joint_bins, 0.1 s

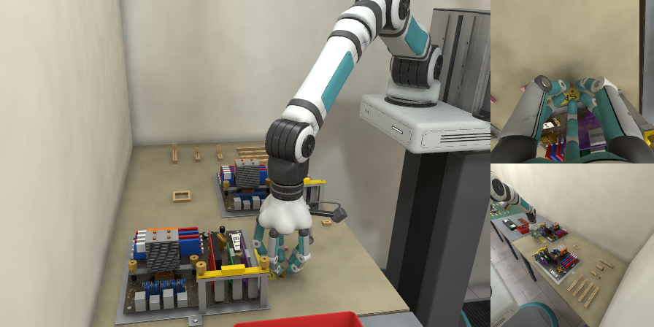R joints -42 56 72 0 52 28, 553 438 835, 0 0 -100, 97 24 0, 25, tips 0 -21 146, 20 -6 147, 12 16 147, -12 16 146, -20 -7 147. Torso joints 673. Base. Camera 761 1122 1332, -17 -91 -38, -98 18 1

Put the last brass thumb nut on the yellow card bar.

128 129 128 129 126 127 41 128 128 128 128 128 128 128 128 128 128 128 128 128 128 128 128 128 128 128
